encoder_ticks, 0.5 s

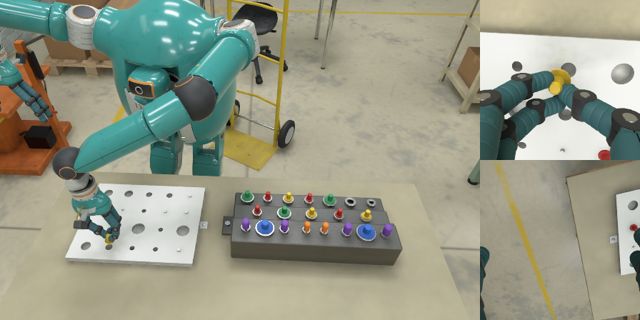R joints 95 94 -61 127 113 -95 -32, 340 -285 276, 0 0 -100, 0 100 0, 126, tips 0 -75 146, 12 74 147, -12 74 147. L joints 107 24 -100 71 -80 72 -13, 517 1 65, 5 11 -99, 17 -98 -10, 0, tips 0 7 144, 12 -13 147, -12 -2 144. Torso joints 469. Base. Camera 960 457 830, -71 -17 -69, -23 97 0
3133,3113,1356,3498,3332,967,1689,126,0,-75,146,12,74,147,-12,74,147,3262,2317,906,2858,1139,2864,1898,0,0,7,144,12,-13,147,-12,-2,144,469,0,0,2048

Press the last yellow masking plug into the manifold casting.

3133,3112,1356,3498,3332,967,1689,126,0,-75,146,12,74,147,-12,74,147,3293,2559,888,3165,1101,2845,1965,0,0,-4,139,12,2,141,-12,2,142,469,0,0,2048
